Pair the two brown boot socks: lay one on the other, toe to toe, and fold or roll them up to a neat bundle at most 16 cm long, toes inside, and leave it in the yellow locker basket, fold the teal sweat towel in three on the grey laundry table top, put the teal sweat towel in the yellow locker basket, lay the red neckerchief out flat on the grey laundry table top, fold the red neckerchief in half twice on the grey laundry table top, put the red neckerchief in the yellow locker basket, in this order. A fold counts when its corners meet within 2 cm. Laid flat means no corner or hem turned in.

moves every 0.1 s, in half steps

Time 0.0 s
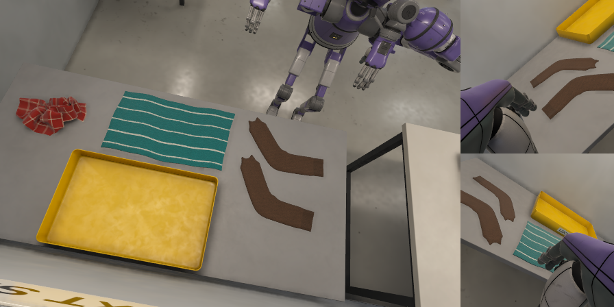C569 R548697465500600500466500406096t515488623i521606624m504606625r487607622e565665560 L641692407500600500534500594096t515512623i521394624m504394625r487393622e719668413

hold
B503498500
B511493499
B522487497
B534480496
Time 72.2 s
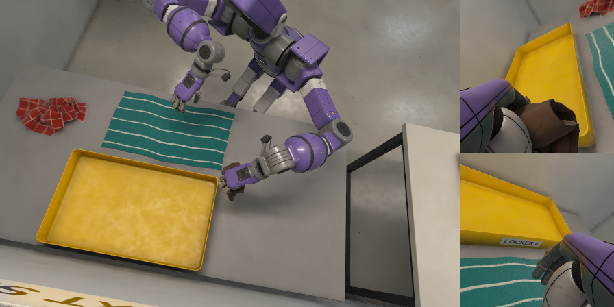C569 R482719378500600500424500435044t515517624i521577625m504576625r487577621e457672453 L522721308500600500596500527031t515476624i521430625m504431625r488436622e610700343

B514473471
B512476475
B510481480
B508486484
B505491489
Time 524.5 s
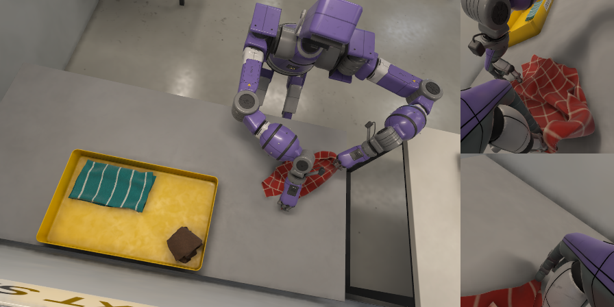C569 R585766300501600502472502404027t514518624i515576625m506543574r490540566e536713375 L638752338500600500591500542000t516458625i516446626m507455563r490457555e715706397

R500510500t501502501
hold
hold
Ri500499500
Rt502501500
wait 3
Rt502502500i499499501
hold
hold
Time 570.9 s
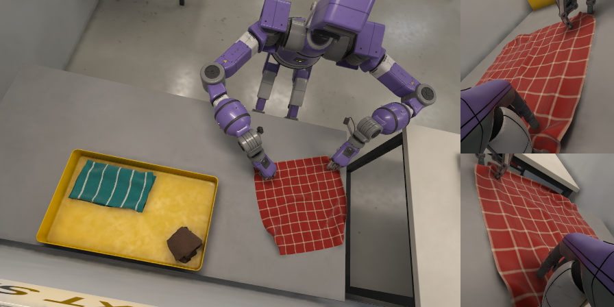C569 R563766330499600500580501441027t515520624i515581625m506543574r490540566e506717407 L639766344501600500559500581017t515473625i514427626m507456574r490460566e719717400

Rt500504500 Lt501495500i501507500
Rt500504500 Lt500495500i500508500
Rt500504500 Lt500495500
Rt500504500 L504510503t500495499i501509499
Rt500504500 L504510503t500495499i501510499
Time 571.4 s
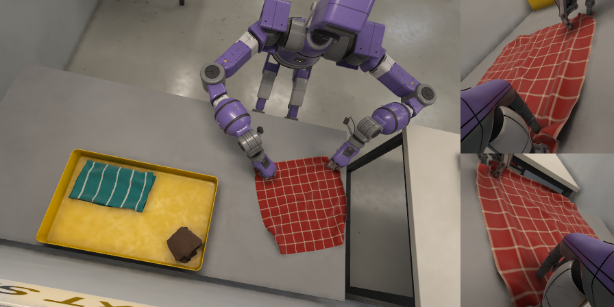C569 R563766330499600500580501441024t515523625i515581625m506543574r490540566e506717407 L639766344501600500559500581006t515466624i515433626m507456575r490460566e719717400

R498510501t500504500 Lt500496500i501505499
R498508501t501505500
Lt500497500
R500510500t501505500i499500500 Lt500496500
Rt500504500 Lt500495500i500501500
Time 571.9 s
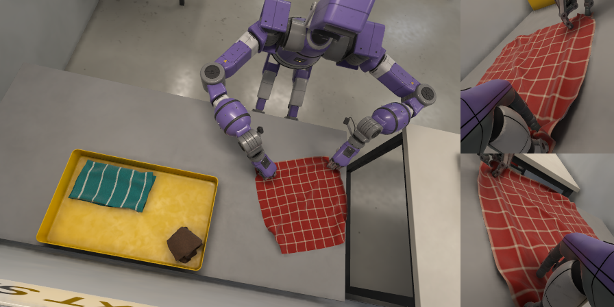C569 R563766331499600501581501441020t515528625i515582625m506543574r490540566e506717407 L639766344501600500559500581001t515461625i515434626m507456575r490460566e719717400

Rt500504500 L503510501t500496500
Rt500504500 Lt500494500
Rt500505499
Rt500505499 Lt500495500
Lt501495497i501507498m500500499
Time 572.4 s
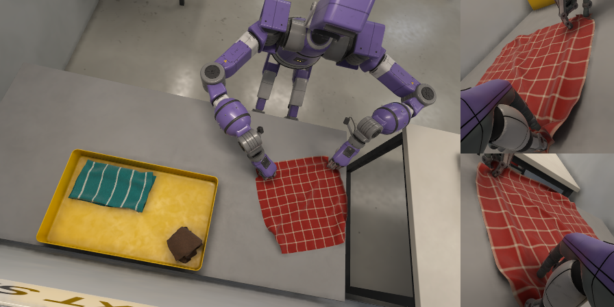C569 R563766331499600501581501441015t514533624i514582625m506543574r490540566e506717407 L640766344501600500559499581000t515456625i515434626m507456575r490460566e719717400

Lt502484494i503518495m500500497r500499498
Rt501502500 Lt502476489i504526491r500500497
L501510502t502476489i504526490m500500497r500500497
Li504523491m500500497r500500497
Rt500502500 Lm500500497r500500497
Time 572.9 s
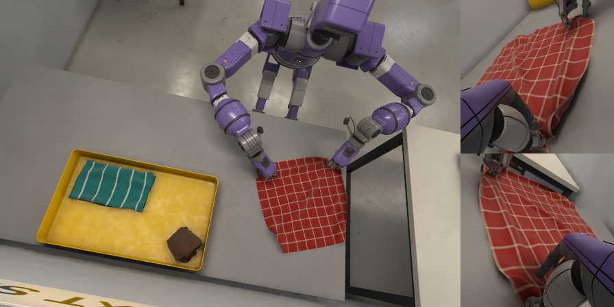C569 R563766331499600500581501441012t515535624i515582625m506543574r490540566e506718407 L639766344501600500559499581000t516453624i515439625m507456570r490460562e719717400

Rt499488500i504491500 Lm500500497r500500497
Lm500500497r500500497
Lm500500497r500499497
Lm500500497
Ri501494500 Lm500500497r500499498
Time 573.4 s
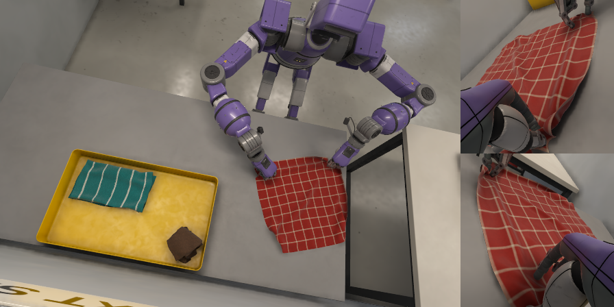C569 R563766330500600500580500441021t514524624i518577625m506543574r490540566e506718407 L639766344501600500559499581000t516453624i516439625m507456565r490459557e719717400

Ri502494500 Lm500500497r500499499
Ri502493499 Lm500499498r500499499
Lr500498499
Ri501494499
R496508502
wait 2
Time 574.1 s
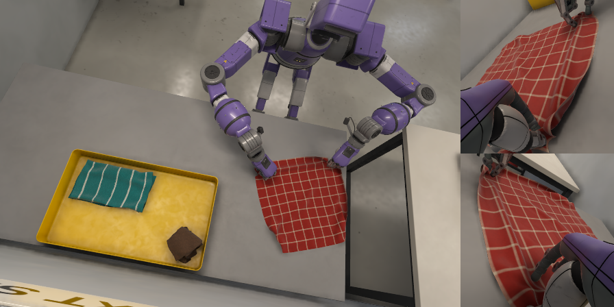C569 R563766330500600500581500441018t513524624i521572625m506543574r490540566e506718407 L639766344501600500559499581000t516453624i516439625m507455563r490456556e719717400

hold
Rt502503501i494500501
R496510500
Rt502503500i495499500
Rt501505500i498496500
Ri499495500
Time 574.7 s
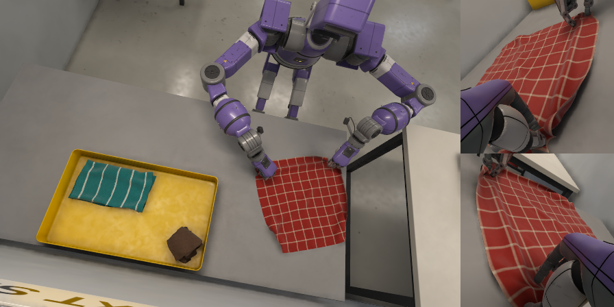C569 R563766330500600500581500441016t515527624i516572626m506543574r490540566e506718407 L639766344501600500559499581000t516453624i516439625m507455563r490456556e719717400

Rt500504500
Rt500504500i499493500
Rt500504500
Rt500504500i500492499
Rt500504500i501491499
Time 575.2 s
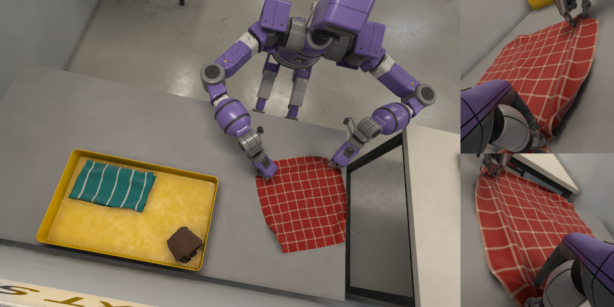C569 R563766330500600500581500441007t515534624i515568626m507543574r490540566e506718407 L639766344501600500559499581000t516453624i516439625m507455563r490456556e719717400

Rt500504500i501490499
R495510503t500504500
R495512503t500504500i501491499
Rt500504500i501491499
Rt500504500i501491499
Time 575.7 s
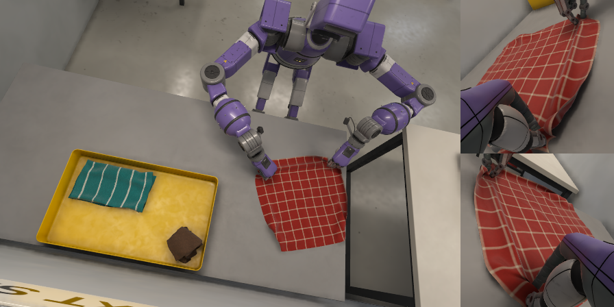C569 R563766330500600500581500441000t515540625i515562627m507543574r490540566e506718407 L639766344501600500559499581000t516453624i516439625m507455563r490456556e719717400

Rt499504500i501491499
Rt499505500i501490499
Rt500505500i502490499
Ri502489498
Rt501505498i502488497
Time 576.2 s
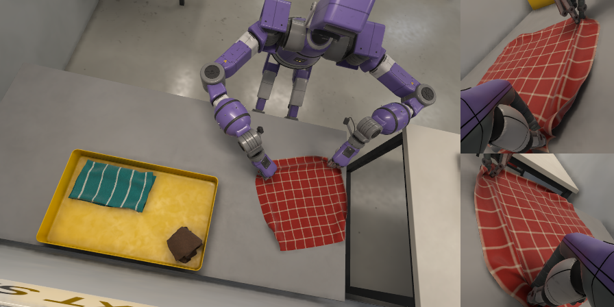C569 R563766330500600500580500441000t515543625i516558627m507543574r490540566e506718407 L639766344501600500559499581000t516453624i516439625m507455563r490456556e719717400

R496512502t502516494i504477492m500500498r500501498
Rt502526490i505469487m500500497r500500497
Rt503528488i506468485m500500497r500500497
Rt503528488m500500497r500500497
Ri506467485m500500497r500500497
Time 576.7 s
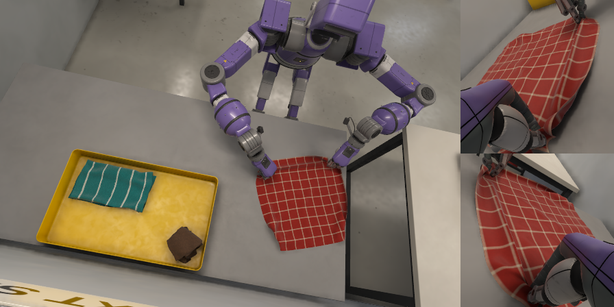C569 R563766331499600500580501441000t515544625i516558627m507543570r490540562e506718407 L639766344501600500559499581000t516453624i516439625m507455563r490456556e719717400

Rm500500497r500500497
Rm500500497r500500497
Rm500500497r500501497
R498510501m500500497
R498496501m500500497r500501498 L503494501
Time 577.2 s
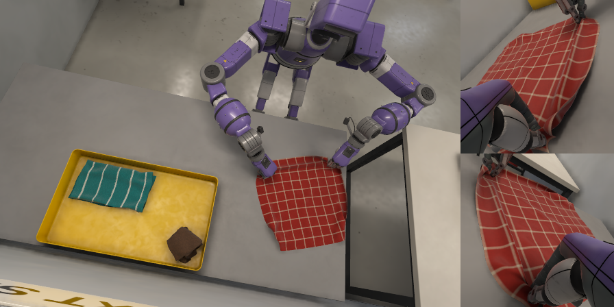C569 R563765331499600500580501441000t515544625i516558627m507544565r490541557e506717407 L639766344501600501559499581000t516453624i516439625m507455563r490456556e719717400

R497476499m500501498r500501499 L503472501
R498440501500502500500r500501499 L498436496500502500500
R500408504500504500500m500501499r500501499 L494406496
R499388507499508498500e491450505 L487388491498504501500
R497388513498514496500e486446512 L480388488497506504500
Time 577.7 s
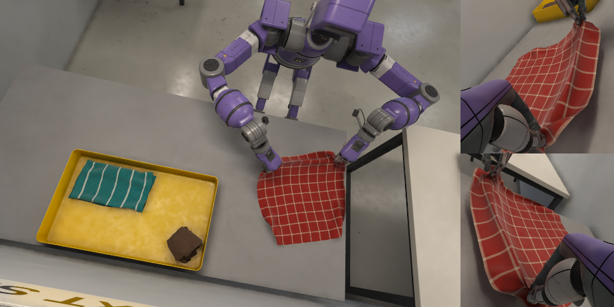C569 R563748331500600500579501438000t515544625i516557627m507545563r490543556e505710407 L638748343501600500560499580000t516453624i516439625m507455563r490456556e718712398

R495388516496518496500e482448518 L473390482496508504500
R495390521495520494500e480452523 L469390480494508505500
R494388523495522494500 L469388480494508505500
R495392525496522496500 L472390485494508505500
R496390527496522496500 L477392489494506505500
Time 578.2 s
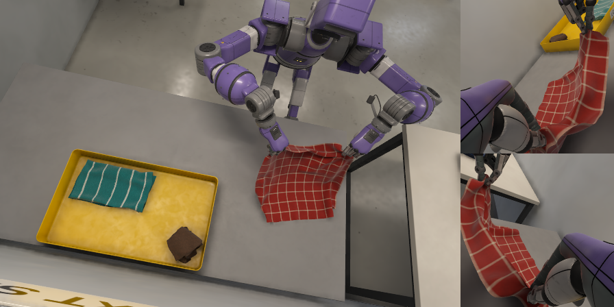C569 R561716337504600494564493423000t515544625i516557627m507545563r490543556e501697412 L630715338495600495566507575000t516453624i516439625m507455563r490456556e710704388

R497390529496522496500 L483392493496504504500e469452475
R496390531496522497500e503440514 L487390496497502504500
R496388531497522499500 L488388499496502502500
R496390531497522499500 L489392501496502502500
R496394531496522497500 L491392500497502504500
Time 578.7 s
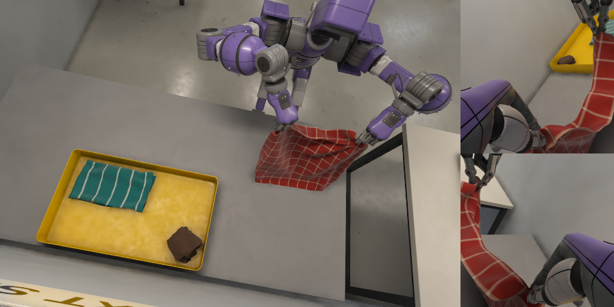C569 R560686346505599490546489412000t515544625i516557627m507545563r490543556e502682416 L627686337492599492568511573000t516453624i516439625m507455563r490456556e700690382

R497412524497518499500 L494412501
R497434517497514499500 L494434501496500502500
R498464510 L496466500
R500486504 L497486499
R500498500501500502500e502492504
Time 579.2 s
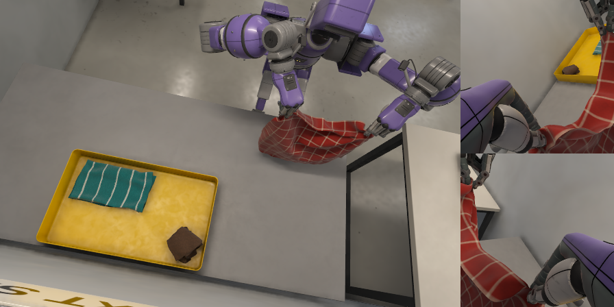C569 R560674349505599488539487409000t515544625i516557627m507545563r490543556e504675417 L625674337491599491568513572000t516453624i516439625m507455563r490456556e694682381

L502500499
R500500500
hold
hold
hold
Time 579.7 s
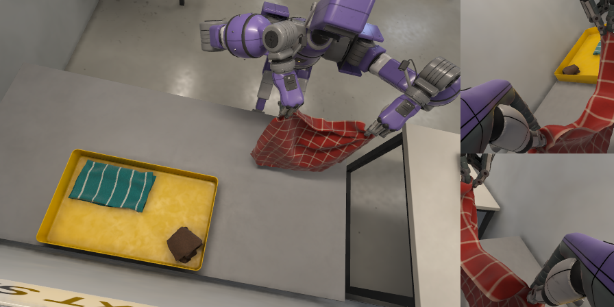C569 R560674349504599488539487409000t515544625i516557627m507545563r490543556e504674417 L626674337491599491568513572000t516453624i516439625m507455563r490456556e694682381

hold
hold
hold
hold
hold
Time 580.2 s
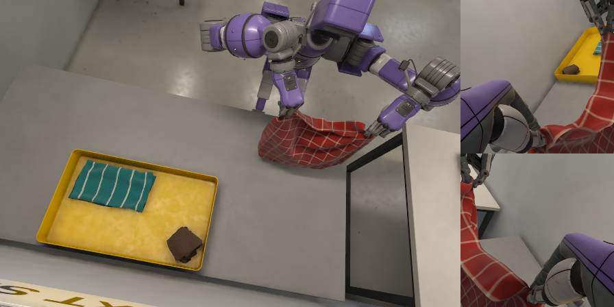C569 R560674349504599488539487409000t515544625i516557627m507545563r490543556e504674417 L626674337491599491568513572000t516453624i516439625m507455563r490456556e694682381

hold
hold
hold
hold
hold
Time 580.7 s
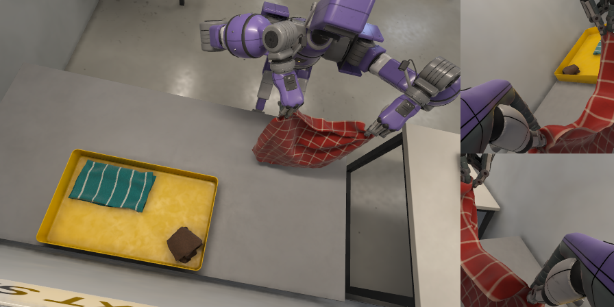C569 R560674349504599488539487409000t515544625i516557627m507545563r490543556e504674417 L626674337491599491568513572000t516453624i516439625m507455563r490456556e694682381

hold
hold
hold
hold
hold
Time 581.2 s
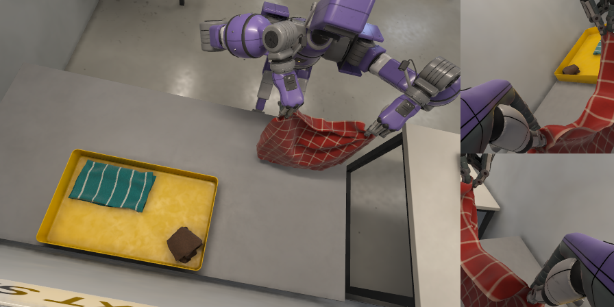C569 R560674349504599488539487409000t515544625i516557627m507545563r490543556e504674417 L626674337491599491568513572000t516453624i516439625m507455563r490456556e694682381

hold
hold
hold
hold
hold
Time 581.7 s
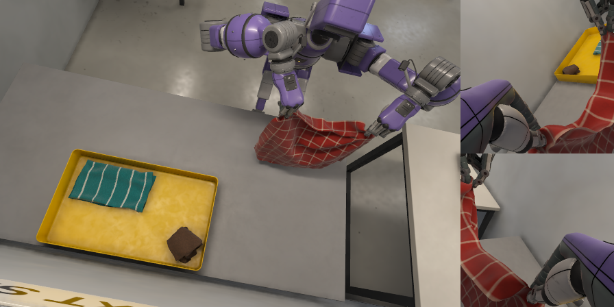C569 R560674349504599488539487409000t515544625i516557627m507545563r490543556e504674417 L626674337491599491568513572000t516453624i516439625m507455563r490456556e694682381

hold
hold
hold
hold
hold
hold
